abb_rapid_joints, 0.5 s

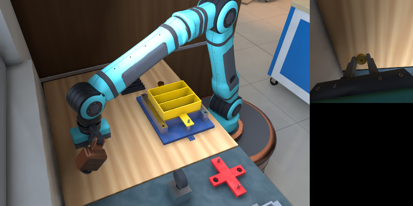R joints 3 17 88 -1 71 -78, 834 -45 89, 7 -2 -100, -96 26 -7, 29. Camera 1054 467 765, -53 -54 -66, -71 70 0
MoveAbsJ [3.1,16.8,88.4,-0.8,70.7,-77.7], vmax, fine, tool0;
g_MoveTo 29.4;

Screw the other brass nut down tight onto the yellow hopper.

MoveAbsJ [1.0,4.9,100.2,1.3,72.4,-111.7], vmax, fine, tool0;
g_MoveTo 19.9;
